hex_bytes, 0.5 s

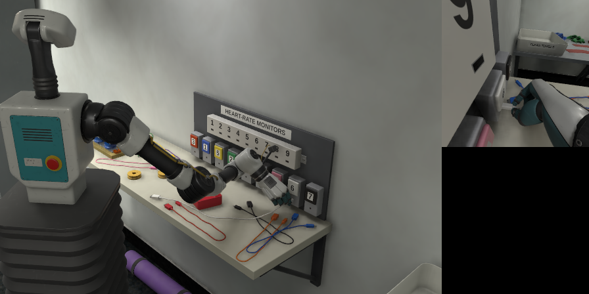R 256 918 1562, 44 86 26, 52 0 -86, 0, tips 10 43 122, 16 58 126, 6 45 63, -10 43 56, -22 42 51. Base. Camera 1829, 0 41 91, 100 -1 0

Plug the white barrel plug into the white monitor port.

8037F5809800800800FF9800800800800800800800800800800800800800800800800800800
